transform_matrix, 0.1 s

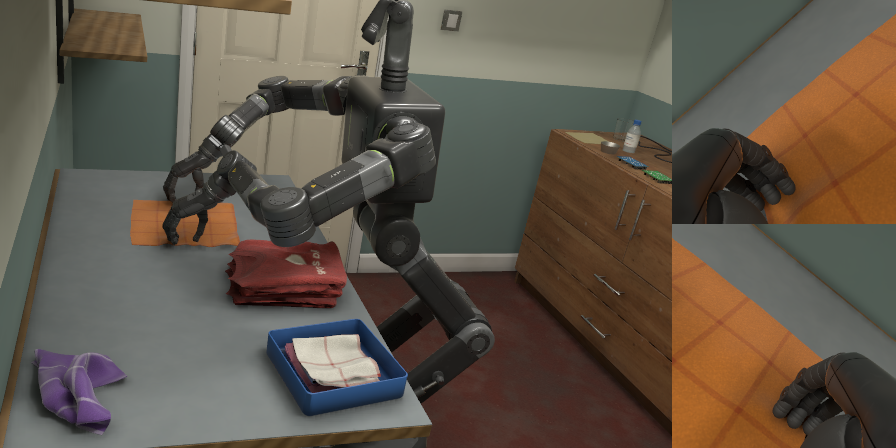R 482 -204 16, 2 6 -100, 100 9 3, 34, tips 15 22 124, 21 71 125, 4 71 125, -12 72 122, -27 73 110. L 486 19 16, 2 -5 -100, -100 9 -2, 32, tips 15 -24 124, 21 -71 126, 4 -71 125, -13 -72 122, -27 -74 110. Base. Camera 586 1617 784, -26 -88 -40, -96 23 13
right matrix: -0.089 0.996 0.021 0.482 0.995 0.088 0.056 -0.204 0.054 0.026 -0.998 0.016; gripper: 0.034; thumb: 0.015 0.022 0.124; index: 0.021 0.071 0.125; middle: 0.004 0.071 0.125; ring: -0.012 0.072 0.122; little: -0.027 0.073 0.110
left matrix: -0.090 -0.996 0.019 0.486 -0.995 0.089 -0.048 0.019 0.046 -0.023 -0.999 0.016; gripper: 0.032; thumb: 0.015 -0.024 0.124; index: 0.021 -0.071 0.126; middle: 0.004 -0.071 0.125; ring: -0.013 -0.072 0.122; little: -0.027 -0.074 0.110
base: 0.000 0.000 0.000

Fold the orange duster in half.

right matrix: -0.089 0.996 0.022 0.481 0.995 0.088 0.056 -0.205 0.054 0.026 -0.998 0.014; gripper: 0.036; thumb: 0.014 0.020 0.124
left matrix: -0.090 -0.996 0.019 0.486 -0.995 0.089 -0.048 0.020 0.046 -0.024 -0.999 0.013; gripper: 0.033; thumb: 0.015 -0.023 0.125; index: 0.021 -0.071 0.125
